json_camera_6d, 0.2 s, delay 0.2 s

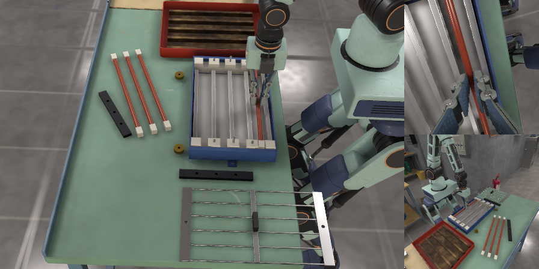R 152 -101 1290, -4 66 75, 100 4 2, 10. Base. Camera 941, 4 -66 -75
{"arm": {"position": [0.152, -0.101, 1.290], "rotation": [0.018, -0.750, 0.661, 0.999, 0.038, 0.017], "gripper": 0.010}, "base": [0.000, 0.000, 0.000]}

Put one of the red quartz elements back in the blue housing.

{"arm": {"position": [0.152, -0.096, 1.295], "rotation": [0.016, -0.749, 0.663, 0.999, 0.038, 0.019], "gripper": 0.000}, "base": [0.000, 0.000, 0.000]}
